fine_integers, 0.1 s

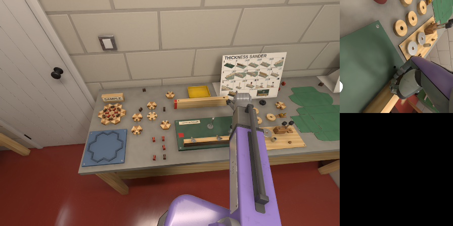R 554 10 49, -56 27 -78, 31 -81 -50, 3, tips 15 33 122, 16 65 122, 6 36 87, -8 31 77, -18 32 70. Base. Camera 27 196 829, 57 20 -80, 33 -94 0
55381,956,4890,-25469,-6348,6991,284,1501,3263,12204,1575,6454,12243,598,3641,8658,-826,3076,7723,-1812,3193,6994,0,0,0

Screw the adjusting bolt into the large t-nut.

55181,1040,4648,-28086,-6209,6789,225,1469,3311,12198,1572,6451,12242,578,3592,8674,-860,3123,7722,-1764,3217,7013,-8,9,0
